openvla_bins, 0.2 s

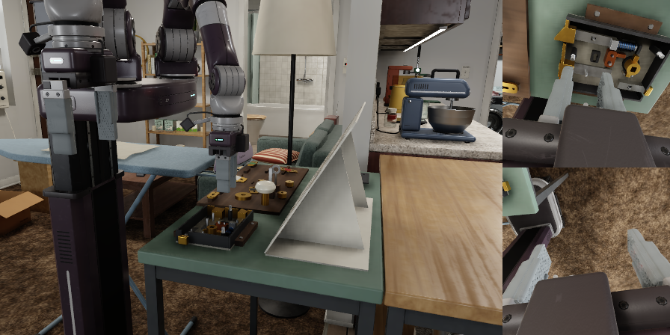R -235 -42 572, 0 97 26, -20 25 -95, 94. L -54 37 883, -2 97 23, -27 22 -94, 32. Base. Camera 352, 1 -97 -25

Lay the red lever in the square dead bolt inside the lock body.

128 128 128 128 128 128 255 144 109 162 128 119 126 86 128 128 128
